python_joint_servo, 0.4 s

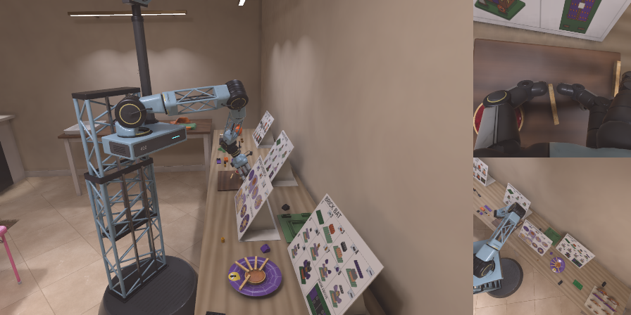R joints -45 81 42 100 60 -59 35, 314 664 24, 46 22 -86, 56 -82 9, 15, tips 0 -20 157, 30 124 157, 0 18 160, -30 124 157. Torso joints 719. Base. Camera 1153 -839 792, -50 80 -34, 85 52 -2
arm.servo_j([-0.783, 1.413, 0.736, 1.742, 1.052, -1.038, 0.604])
arm.gripper.move(0.015)
arm.move_thumb(0.000, -0.020, 0.157)
arm.move_index(0.030, 0.124, 0.157)
arm.move_middle(0.000, 0.018, 0.160)
arm.move_ring(-0.030, 0.124, 0.157)
torso.move(0.719)
base.move(0.000, 0.000, 0.000)

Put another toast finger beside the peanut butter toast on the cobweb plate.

arm.servo_j([-0.784, 1.413, 0.734, 1.741, 1.053, -1.040, 0.601])
arm.gripper.move(0.002)
arm.move_thumb(0.000, -0.015, 0.158)
arm.move_index(0.030, 0.124, 0.158)
arm.move_middle(0.000, 0.011, 0.159)
arm.move_ring(-0.030, 0.124, 0.158)
